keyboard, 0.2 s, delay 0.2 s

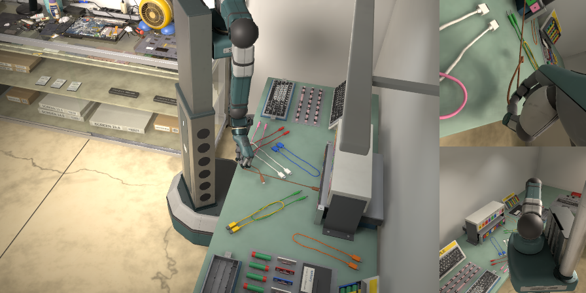R 89 1239 1175, -27 95 -16, 49 0 -87, 0, tips 18 41 105, 20 49 107, 7 45 63. Base. Camera 1255, 0 69 72, 100 0 0

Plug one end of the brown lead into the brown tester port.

> a14 k1 j2
